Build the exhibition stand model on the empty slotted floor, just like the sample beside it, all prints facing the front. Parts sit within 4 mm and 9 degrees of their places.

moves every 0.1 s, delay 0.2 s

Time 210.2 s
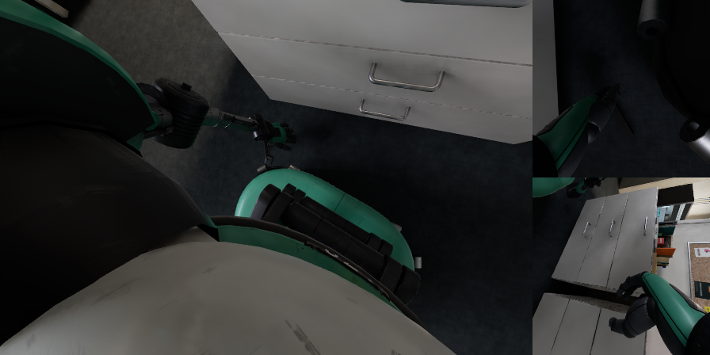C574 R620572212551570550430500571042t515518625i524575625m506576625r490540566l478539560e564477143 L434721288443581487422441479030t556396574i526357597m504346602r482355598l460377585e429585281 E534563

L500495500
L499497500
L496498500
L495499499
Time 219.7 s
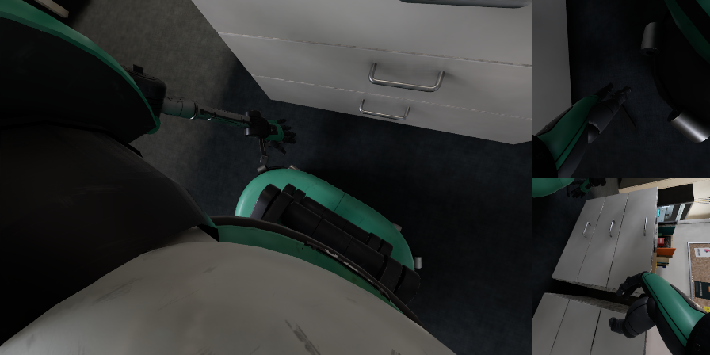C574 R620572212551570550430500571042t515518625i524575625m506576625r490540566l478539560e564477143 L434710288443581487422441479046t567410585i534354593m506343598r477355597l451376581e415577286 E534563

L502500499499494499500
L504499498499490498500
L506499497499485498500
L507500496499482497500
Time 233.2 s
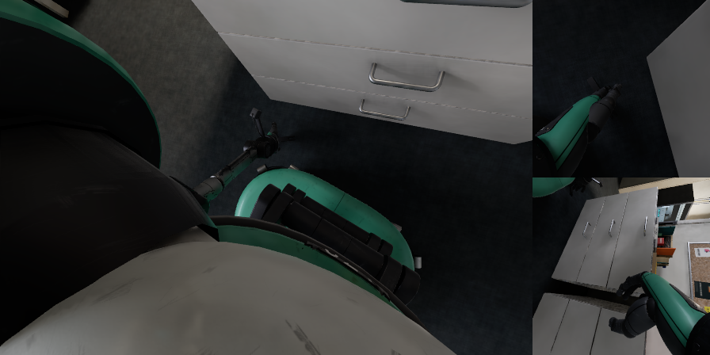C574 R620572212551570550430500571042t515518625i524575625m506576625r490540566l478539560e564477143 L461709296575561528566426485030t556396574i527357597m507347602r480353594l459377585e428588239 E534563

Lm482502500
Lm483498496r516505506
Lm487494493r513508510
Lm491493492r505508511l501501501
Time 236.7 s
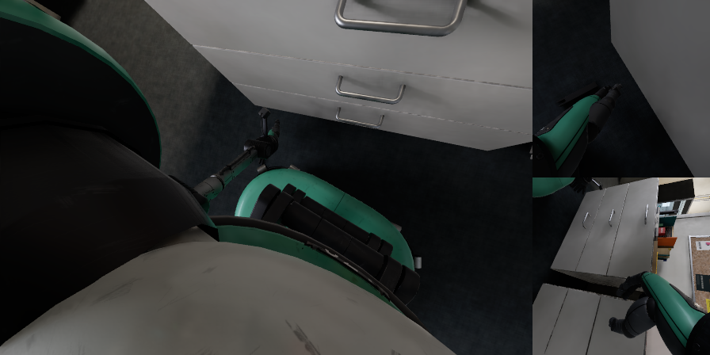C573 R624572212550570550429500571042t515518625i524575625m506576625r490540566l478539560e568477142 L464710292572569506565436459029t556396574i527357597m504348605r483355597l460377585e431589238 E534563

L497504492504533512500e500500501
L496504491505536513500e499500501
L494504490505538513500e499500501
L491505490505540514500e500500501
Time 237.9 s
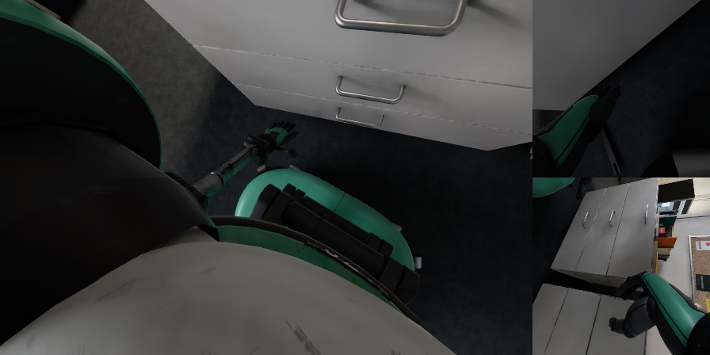C573 R624572212550570550429500571042t515518625i524575625m506576625r490540566l478539560e568477142 L451716281486593466468463413029t556396574i527357597m504348605r483355597l460377585e431589240 E534563

L481499506502550517500e500500502
L482498508501550518500e500501501
L483497511501550518500e500501501
L485496512501549517500e500500501
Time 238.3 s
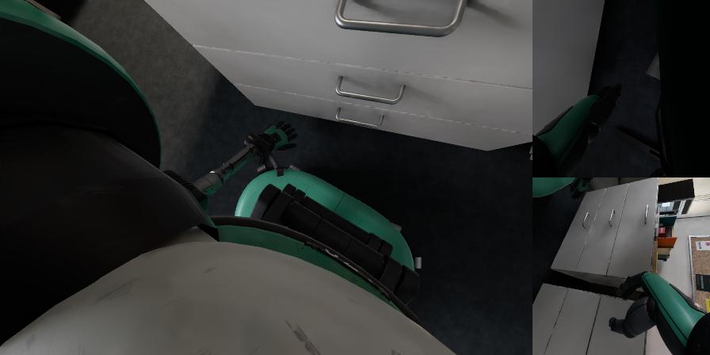C573 R624573212550570550429500571042t515518625i524575625m506576625r490540566l478539560e568477142 L440716284447584497425451455029t556396574i527357597m504348605r483355597l460377585e431589241 E534563

L487496514500548517500e500500502
L489495514499547517500e500500502
L491495514498546517500e500501502
L494495514498544516500e500500501
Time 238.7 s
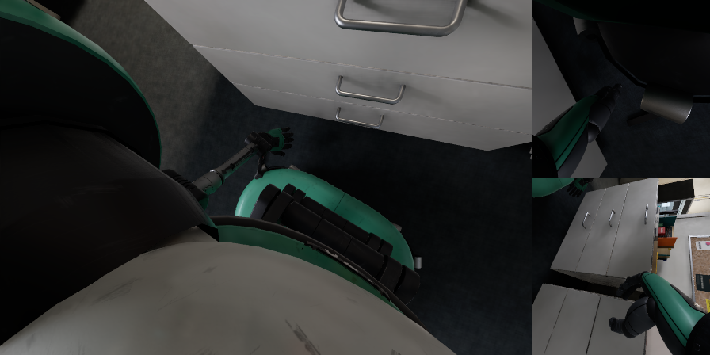C573 R624572212550570550429500571042t515518625i524575625m506576625r490540566l478539560e568477142 L434714290440570538426433507029t556396574i527357597m504348605r483355597l460377585e431589241 E534563

L496495514498543515500e500500501
L498495513498541515500e499500501
L499495512497538515500e499500501
L500497510497536514500e500501501
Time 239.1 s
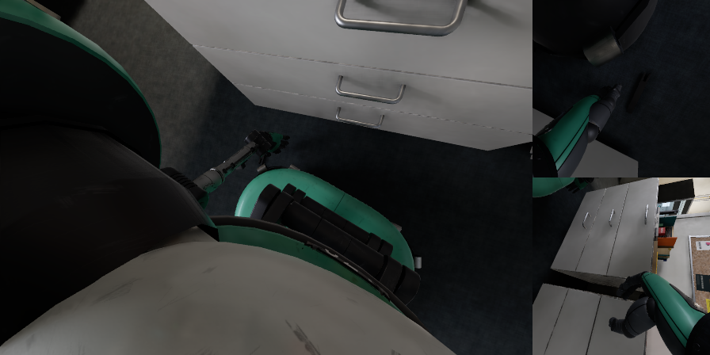C573 R624572212550570550429500571042t515518625i524575625m506576625r490540566l478539560e568477142 L433712297458561568460421546029t556396574i527357597m504348605r483355597l460377585e430589242 E534563

L501497510497533513500e500500501
L501497508497530512500e500500501
L502497507497528511500e500500501
L501498506497525510500e500500501
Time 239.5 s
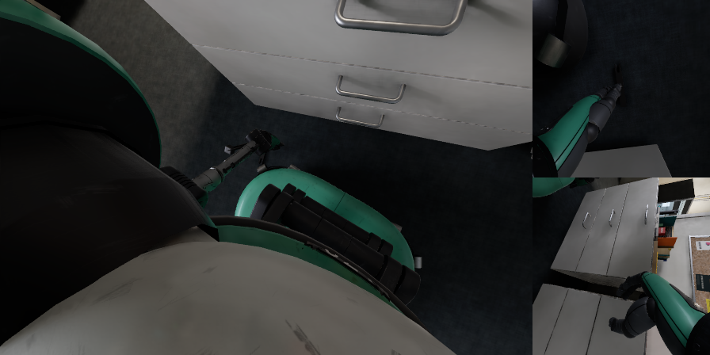C573 R624572212550570550429500571042t515518625i524575625m506576625r490540566l478539560e568477142 L434710301484558580501419559029t556396574i527357597m504348605r483355597l460377585e430589242 E534563

L501498505498522509500e500500501
L502498504498518508500e500500501
L502499503498515506500e501500500
L502499503498512505500
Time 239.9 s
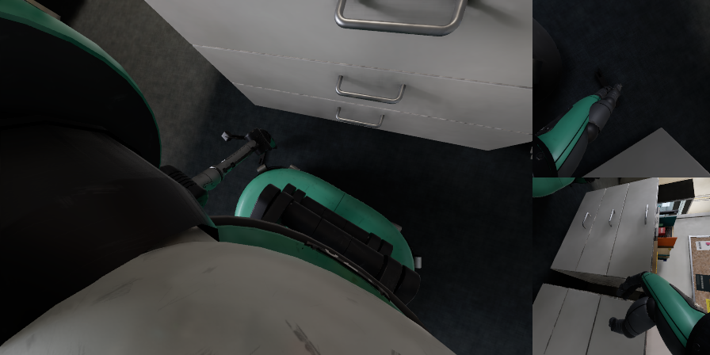C573 R624572212550570550429500571042t515518625i524575625m506576625r490540566l478539560e568477142 L435709304503560580532424556029t556396574i527357597m504348605r483355597l460377585e430589243 E534563

L501500502499509504500
L501499501500506502500
hold
hold
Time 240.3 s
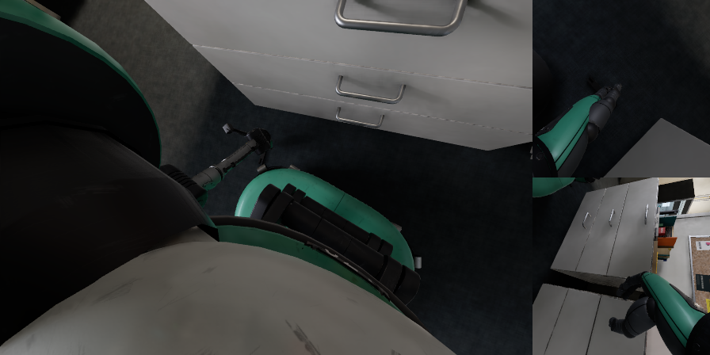C573 R624572212550570550429500571042t515518625i524575625m506576625r490540566l478539560e568477142 L436709305511563577545428552029t556396574i527357597m504348605r483355597l460377585e430589243 E534563

hold
L500500500m500498497
hold
Lt504503502i502499499m500497496r499499500
Lt509508506i505498497m501495494r498498499l498500499
Lt510511508i507498497r496498498l494499498
Lt509511508i505498497m501495494r496498497l492499497
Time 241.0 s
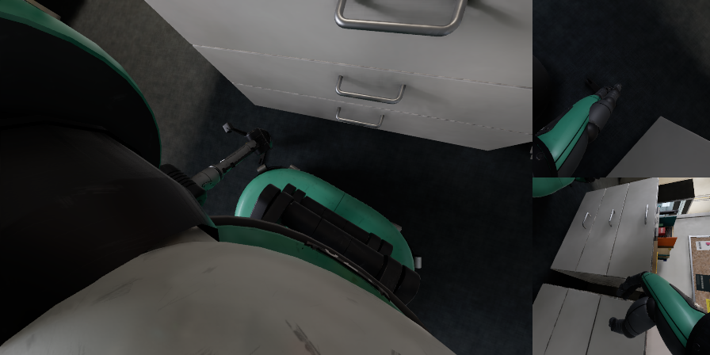C573 R624572212550570550429500571042t515518625i524575625m506576625r490540566l478539560e568477142 L436709305512562577546428551030t558398576i528356596m504349605r482354597l460377585e430589243 E534563

Lt504506505m501497496r496498497l493499498
Lt502504503r498499498l496500499
Lt501503502
Lt502503501m499502502r503501501
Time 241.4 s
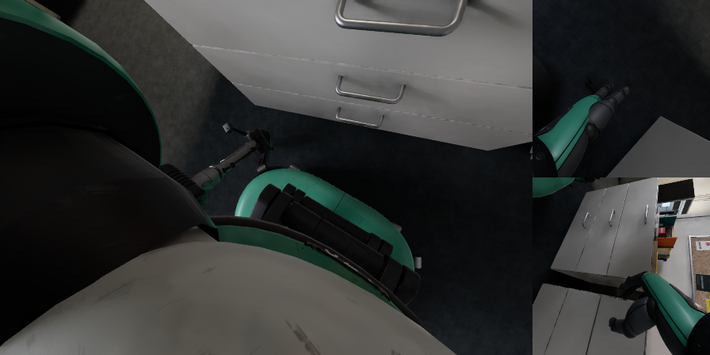C573 R624572212550570550429500571042t515518625i524575625m506576625r490540566l478539560e568477142 L436709305512562577546428552045t567409585i534354593m505343598r477352594l452376582e429589243 E534563

Lr505503504
Lm499503503
Lt501500500m499502502
hold
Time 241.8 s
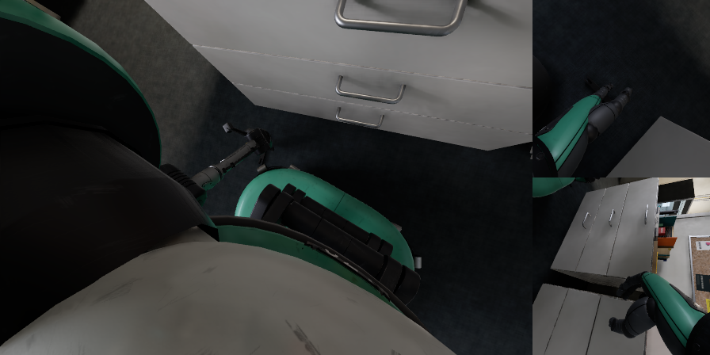C573 R624572212550570550429500571042t515518625i524575625m506576625r490540566l478539560e568477142 L436709305512562577546428552047t569412586i534354593m505345600r481354596l451376582e429589243 E534563

hold
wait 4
Lm500509509r502507508
Lm500512511r502511510
Lm500511510
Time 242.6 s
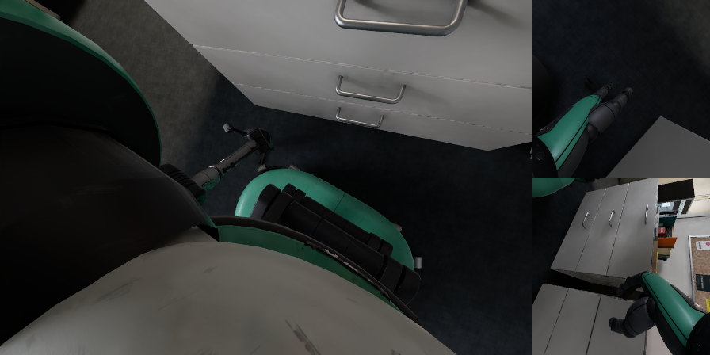C573 R624572212550570550429500571042t515518625i524575625m506576625r490540566l478539560e568477142 L436709305512562577546428552046t569412586i534354593m504348604r482357599l451376582e429589243 E534563

Lm500507505r501505504
Lm500503502
hold
hold
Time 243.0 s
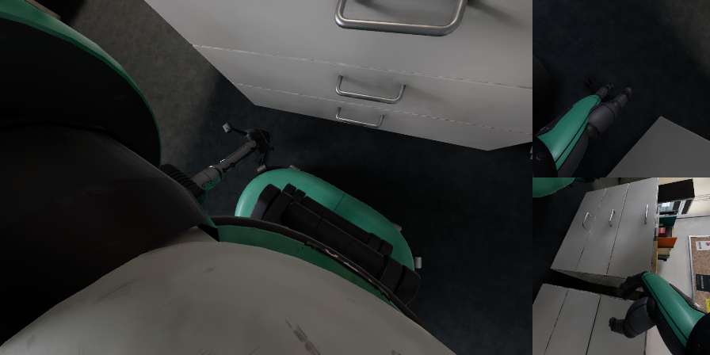C573 R624572212550570550429500571042t515518625i524575625m506576625r490540566l478539560e568477142 L436709305512562577546428552040t569412586i534354593m504361614r484366608l451376582e429589243 E534563

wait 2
Lt499500501i500503503m502488490r493490490l500502503
Li501500500m502483484r493488488l499500500
Lr494489488l500500499
Lm500493492r498494493
hold
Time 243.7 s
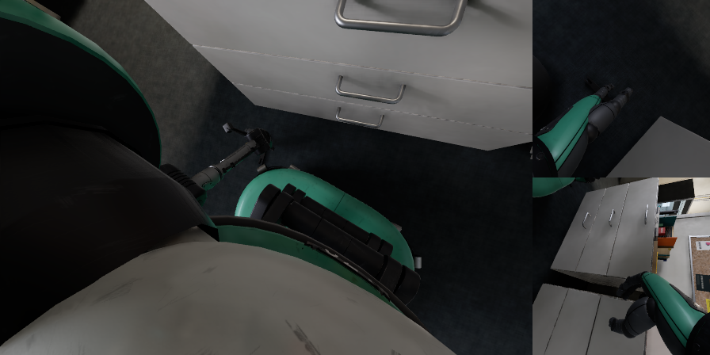C573 R624572212550570550429500571042t515518625i524575625m506576625r490540566l478539560e568477142 L436709305512562577546428552047t569412587i535354593m506345600r478355597l451377583e429589243 E534563

hold
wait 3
L499502500500499500500
L498504499500497501500
L497507499501495501500
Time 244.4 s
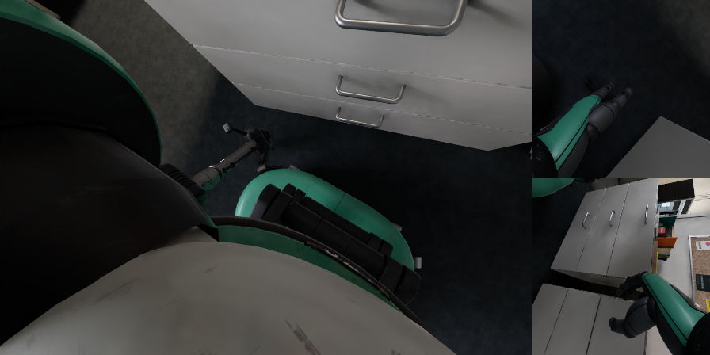C573 R624572212550570550429500571042t515518625i524575625m506576625r490540566l478539560e568477142 L436709305512562577546428552048t568412587i535354593m506343597r477352593l451378585e430589243 E534563

L496508498502494500500
L495508498502494500500e509503510
L497507498501494500500
L498505500
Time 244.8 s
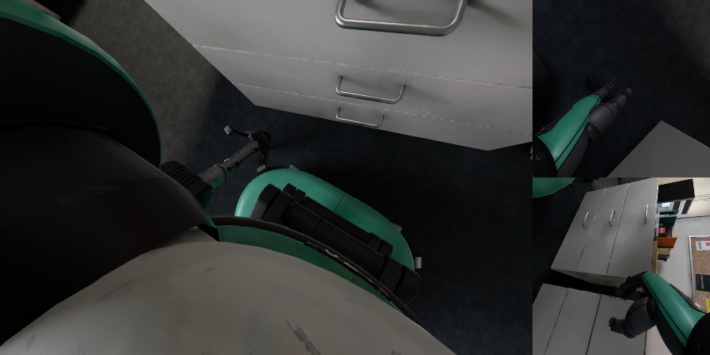C573 R624572212550570550429500571042t515518625i524575625m506576625r490540566l478539560e568477142 L434712304506561579543427553048t568412587i535354593m506343597r477352593l451378585e434590246 E534563

L499503499500497500500
hold
hold
L500500500
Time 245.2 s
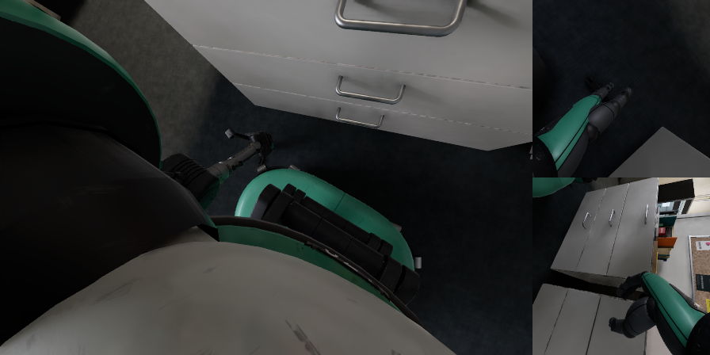C573 R624572212550570550429500571042t515518625i524575625m506576625r490540566l478539560e568477142 L433714304502560580540426555048t568412587i535354593m506343597r477352593l451378585e436591248 E534563

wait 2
L500500500
L500502500
L500503500
L500503500
L500503500l499498497
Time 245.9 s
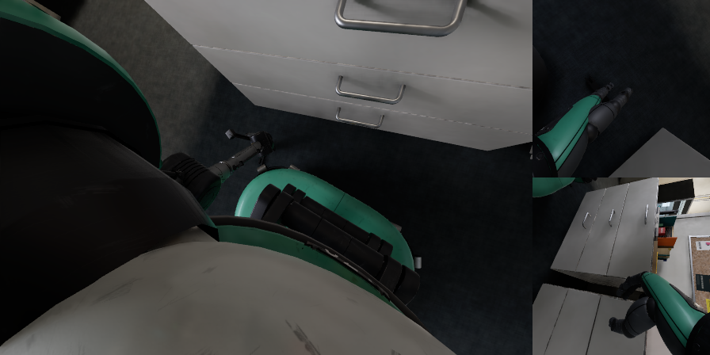C573 R624572212550570550429500571042t515518625i524575625m506576625r490540566l478539560e568477142 L433715304502560580540426555048t568412587i535354593m506343597r477352593l451378585e437591249 E534563

L500503500
L500503500
L500502500
L500502500
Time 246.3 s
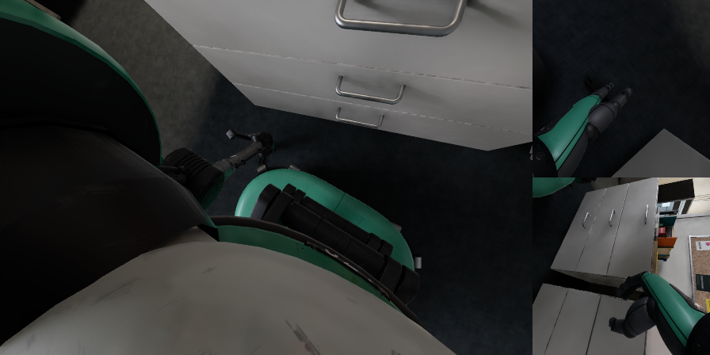C573 R624572212550570550429500571042t515518625i524575625m506576625r490540566l478539560e568477142 L433716304502561580540427555048t568412587i535354593m507343597r477352593l451377583e438591251 E534563

L500502500r500499499
L500502500
L500502500
hold
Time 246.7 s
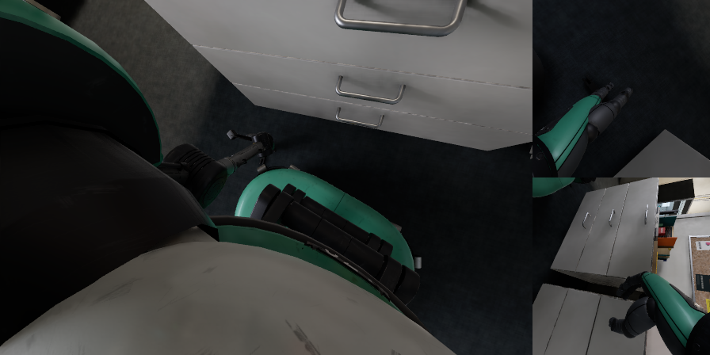C573 R624572212550570550429500571042t515518625i524575625m506576625r490540566l478539560e568477142 L433717304502560580540427555048t568412587i535354593m506343597r477352593l451377583e439592253 E534563

L500501500m498500500r501500500l500499499
L500501500
hold
L501501500r501499498
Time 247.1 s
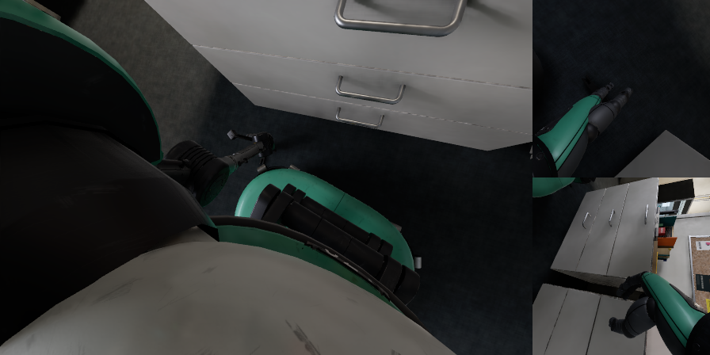C573 R624572212550570550429500571042t515518625i524575625m506576625r490540566l478539560e568477142 L433718304502561580540427555048t568412587i535354593m507343597r477352594l451377583e440592254 E534563

hold
L500500500m497500501
Lr501499498
Lm496500500
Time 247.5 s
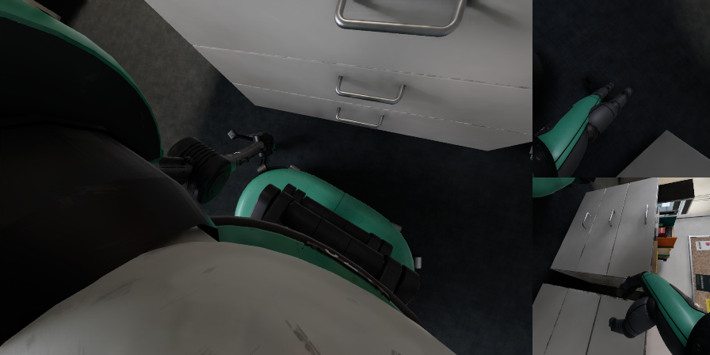C573 R624573212550570550429500571042t515518625i524575625m506576625r490540566l478539560e568477142 L433718304502561579540427555048t568412587i535354593m508343597r477354595l451376582e441592256 E534563

Lm495500500r501499497
Lr501498496
Lm495499499r500497495
Lm494499499r500496493
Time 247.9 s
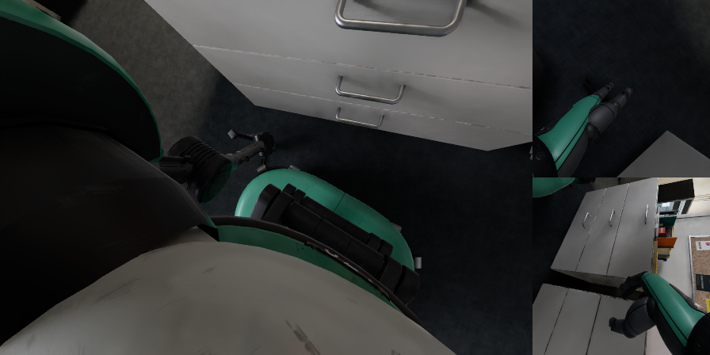C573 R624573212550570550429500571042t515518625i524575625m506576625r490540566l478539560e568477142 L433718304501562579540428556048t568412587i535354593m507344598r477355597l451376582e441592256 E534563

L500498500r500495492
L500497499m494499498r500495490
L500497499m494499498r501494489
L500497500m496500499r501494488
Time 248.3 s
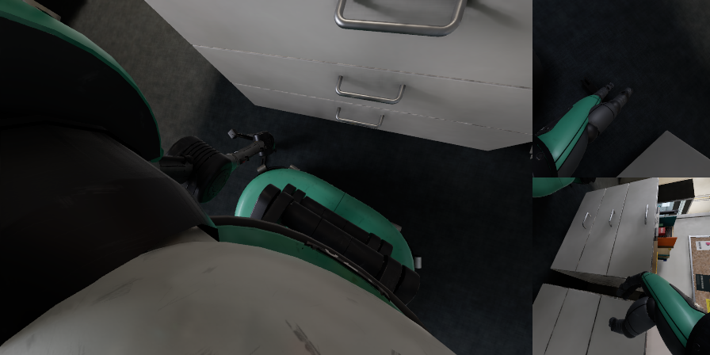C573 R624573212550570550429500571042t515518625i524575625m506576625r490540566l478539560e568477142 L433718304502561579540427556048t568412587i535354593m506343598r476353595l451376582e441592255 E534563

Lr502496492
Lm498498498r503498496
Lm500498498r502499500
Lm500497496r502500502
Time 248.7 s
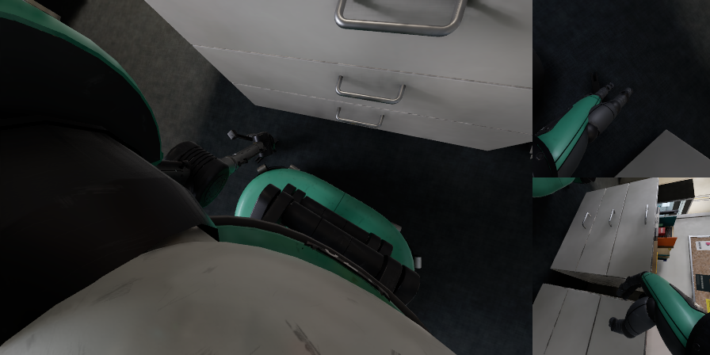C573 R624572212550570550429500571042t515518625i524575625m506576625r490540566l478539560e568477142 L433717304502561580540427555047t568412587i535354593m502345601r476346582l451376582e440592253 E534563

Lm501496495r501502505
Lm501497495
Lm501497496r501502505
Lr501502505
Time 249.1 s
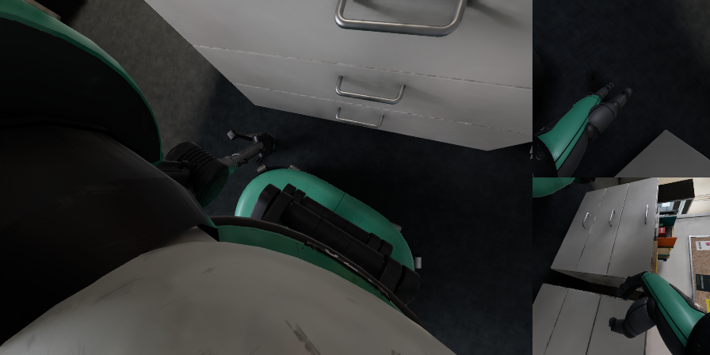C573 R624572212550570550429500571042t515518625i524575625m506576625r490540566l478539560e568477142 L433717304502560580540426555049t568412587i535354593m504343597r477346583l451376582e440592253 E534563

Lr501503505
Lr501504506
Lr502505508
Lr502503505
